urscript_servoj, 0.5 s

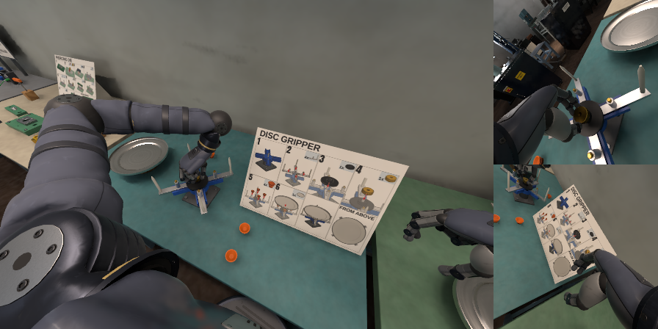R joints 47 66 -24 139 86 -83 18, 379 -201 246, 1 0 -100, 70 71 1, 46, tips 15 16 124, 24 77 126, 6 77 125, -10 40 66, -22 39 59. L joints 99 66 -112 111 97 -112 -168, 367 387 119, -1 -1 -100, 84 -54 -1, 20, tips 9 -30 123, 23 -69 125, 5 -62 124, -10 -43 56, -22 -42 51. Torso joints 722. Base. Head 30 46. Camera 118 38 585, 60 35 -72, 50 -87 0
servoj([0.8269, 1.1519, -0.4268, 2.4266, 1.5048, -1.4550, 0.3131]) # right
rq_move(133) # right
set_thumb([0.015, 0.016, 0.124]) # right
set_index([0.024, 0.077, 0.126]) # right
set_middle([0.006, 0.077, 0.125]) # right
set_ring([-0.010, 0.040, 0.066]) # right
set_little([-0.022, 0.039, 0.059]) # right
servoj([1.7281, 1.1453, -1.9552, 1.9318, 1.6958, -1.9584, -2.9341]) # left
rq_move(201) # left
set_thumb([0.009, -0.030, 0.123]) # left
set_index([0.023, -0.069, 0.125]) # left
set_middle([0.005, -0.062, 0.124]) # left
set_ring([-0.010, -0.043, 0.056]) # left
set_little([-0.022, -0.042, 0.051]) # left
set_torso([0.722])
set_base([0.000, 0.000, 0.0000])
set_head([0.5226, 0.8025])

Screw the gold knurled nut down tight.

servoj([0.8304, 1.1469, -0.4307, 2.4249, 1.5018, -1.4585, 0.3146]) # right
rq_move(134) # right
set_thumb([0.015, 0.017, 0.124]) # right
set_little([-0.021, 0.039, 0.059]) # right
servoj([1.7315, 1.1472, -1.9550, 1.9220, 1.6798, -1.9611, -2.9467]) # left
rq_move(178) # left
set_thumb([0.009, -0.025, 0.123]) # left
set_index([0.023, -0.074, 0.125]) # left
set_middle([0.005, -0.067, 0.124]) # left
set_little([-0.022, -0.042, 0.050]) # left
set_base([0.000, 0.000, 0.0005])
set_head([0.5206, 0.8023])
